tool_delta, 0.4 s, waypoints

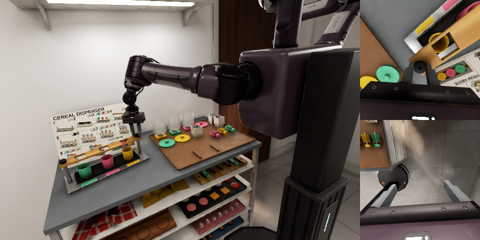R 620 144 1123, 0 100 0, 86 0 52, 110. L -273 415 904, 0 100 0, -99 0 11, 26. Base. Camera 1355, -3 36 93, 100 8 0

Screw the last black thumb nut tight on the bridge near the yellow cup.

R500500500 L500499500500500598474 B500500500
